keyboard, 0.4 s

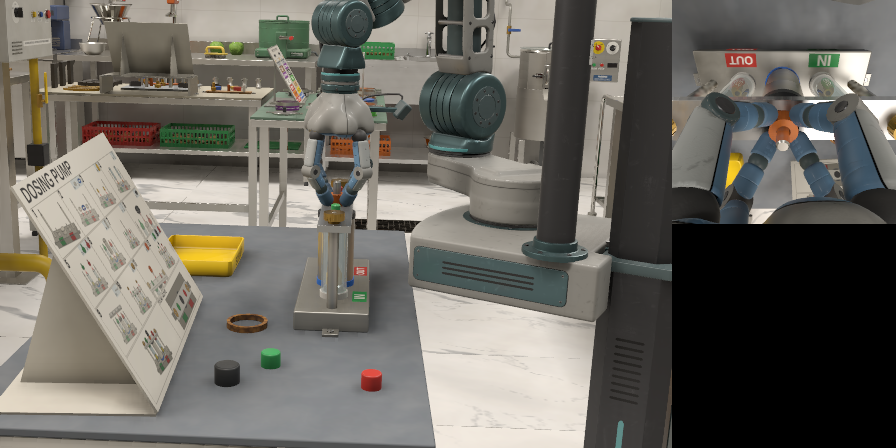R 9 286 1374, 0 100 0, -73 -1 -68, 22, tips 0 -22 157, 21 0 157, 0 20 157, -21 0 157. Base. Camera 463, 1 24 97, 100 -3 0

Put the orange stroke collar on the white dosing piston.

> z12 thumb 0 -11 4 index 18 2 6 middle 0 19 6 ring -18 2 6
